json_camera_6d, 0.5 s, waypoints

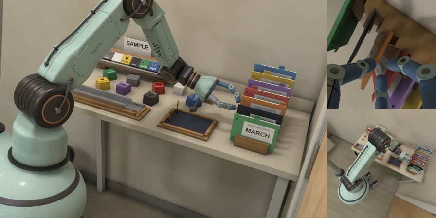R 246 -16 1279, 84 52 -16, 42 -43 80, 20, tips 0 -18 147, 15 9 147, -16 9 147. Base. Camera 698, 7 -87 -49
{"arm": {"position": [0.246, -0.016, 1.279], "rotation": [-0.344, 0.742, 0.575, 0.417, -0.428, 0.802], "gripper": 0.020, "thumb": [0.000, -0.018, 0.147], "index": [0.015, 0.009, 0.147], "middle": [-0.016, 0.009, 0.147]}, "base": [0.000, 0.000, 0.000]}

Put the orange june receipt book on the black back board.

{"arm": {"position": [0.267, 0.001, 1.273], "rotation": [-0.343, 0.742, 0.575, 0.418, -0.428, 0.801], "gripper": 0.020, "thumb": [0.000, -0.018, 0.147], "index": [0.016, 0.009, 0.147], "middle": [-0.016, 0.009, 0.147]}, "base": [0.000, 0.000, 0.000]}
